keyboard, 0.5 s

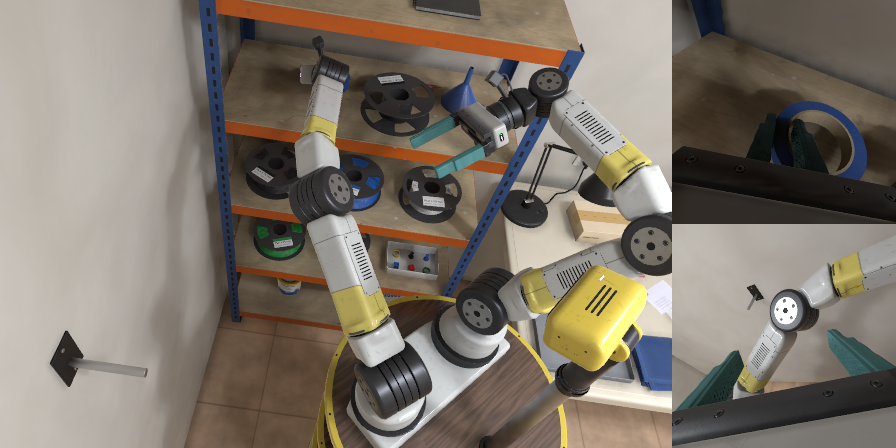R 260 699 749, -85 41 -34, -24 27 93, 110. L 38 899 1257, -11 59 80, 99 2 12, 22. Camera 945, 8 78 62, 99 -11 0

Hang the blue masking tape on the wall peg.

L> a31 s109 k11 e17 j5 x22
